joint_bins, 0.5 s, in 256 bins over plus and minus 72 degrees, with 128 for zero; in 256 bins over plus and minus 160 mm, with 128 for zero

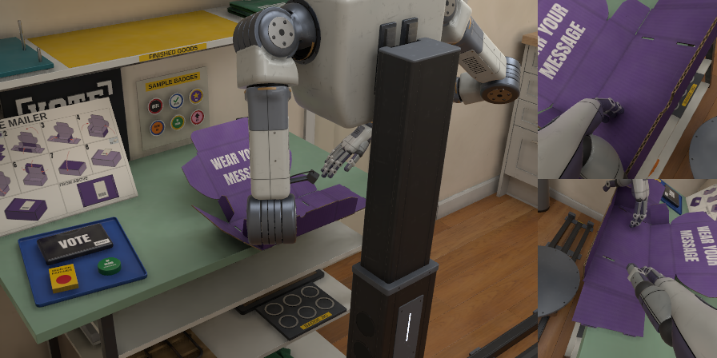R joints -17 51 -18 109 67 -58 -57, 291 -277 898, -10 -12 -99, 28 95 -14, 30, tips 55 104 74, 27 143 97, 5 154 102, -18 145 98, -40 122 86. L joints -25 15 -34 111 -9 -59 14, 242 75 847, -19 11 -98, -88 42 22, 96, tips 15 20 118, 21 -114 119, 4 -118 119, -12 -116 116, -28 -112 97. Torso joints 927. Base. Camera -900 934 1766, 71 -53 -47, -59 -80 0

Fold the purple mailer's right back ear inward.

134 126 130 108 145 128 94 78 128 128 128 128 128 128 128 128 128 128 128 128 128 128 128 128 128 128 128 128 128 128 255 128 128 128 128 128 128 128 129 128 128 128 128 128 128 128 127 128 128 128
